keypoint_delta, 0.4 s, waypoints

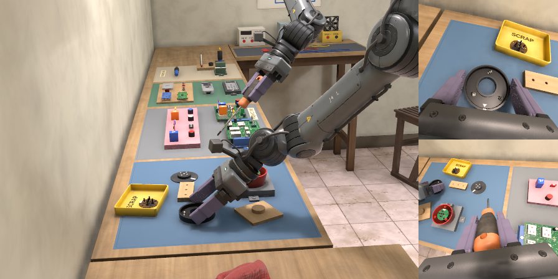R 101 357 1367, -65 71 -27, -38 0 92, 33. L -46 522 1025, -76 64 -3, -4 0 100, 82. Base. Camera 544, -1 33 94, 100 4 0

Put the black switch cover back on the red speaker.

R500500500495499512505499488 L500488500500500496500500505 B500500500
